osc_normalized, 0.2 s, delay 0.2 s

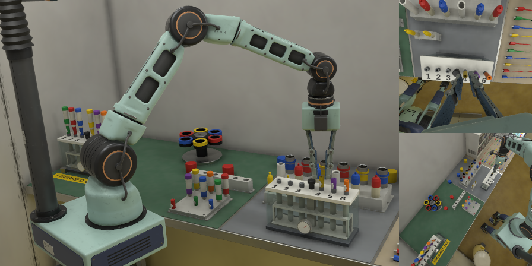R 524 -243 1052, 0 -1 -100, 59 -81 0, 20. Base. Camera -589 -1055 1640, 62 72 -32, 74 -67 -7

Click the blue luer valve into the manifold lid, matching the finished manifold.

[-0.036, 0.109, 0.075, 0.000, 0.000, 0.000, 0.57, 0.000, 0.000, 0.000]
